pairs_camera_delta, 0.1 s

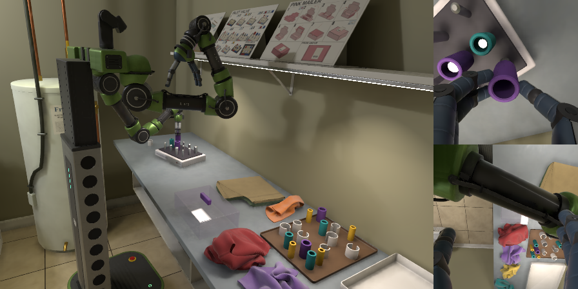R -137 -256 1185, -6 95 31, 79 -15 59, 126, tips 0 -75 146, 12 74 147, -12 74 147. L -279 -86 2063, -5 95 31, -9 -32 94, 29, tips 0 23 145, 12 -23 146, -12 -24 146. Base. Camera 1590, 5 -95 -32

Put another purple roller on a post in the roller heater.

R: position x=+0 y=+0 z=+0 rotation rx=+0.0 ry=+0.0 rz=-0.1 | L: position x=-1 y=+26 z=+9 grip=-15 thumb thumb_x=+0 thumb_y=-9 thumb_z=-3 index index_x=+0 index_y=+8 index_z=-2 middle middle_x=+0 middle_y=+7 middle_z=-2
